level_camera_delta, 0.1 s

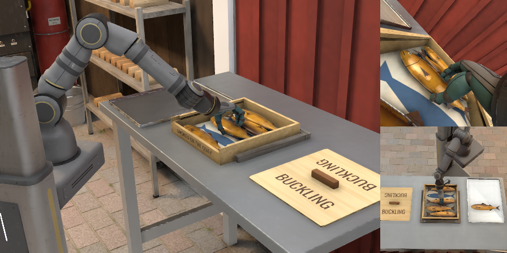R 95 636 1417, 24 95 18, 81 -30 51, 48, tips 13 8 105, 18 69 106, 3 69 106. Base. Camera 1525, -2 41 91, 100 5 0

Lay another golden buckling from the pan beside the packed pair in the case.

R499494500500500500501t500500500i500500500m500500500 B500500500
